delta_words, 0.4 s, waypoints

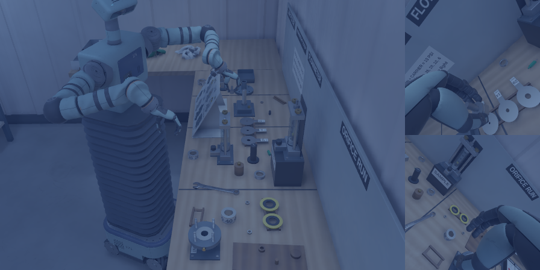R -156 767 1156, 0 100 1, 100 0 -10, 40, tips 12 13 104, 20 65 105, 5 66 105. L 109 876 1669, 0 100 0, -100 0 -8, 17, tips 13 -23 104, 20 -52 105, 6 -53 105. Base. Camera 1148, -2 56 83, 100 4 0

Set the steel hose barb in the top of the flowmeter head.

R up 1 away 2 tipaway 0 open 1t500499500i501500500m500500500 L away 2 tipaway 0 close 15t501491498i499507498m500502499 B524436527
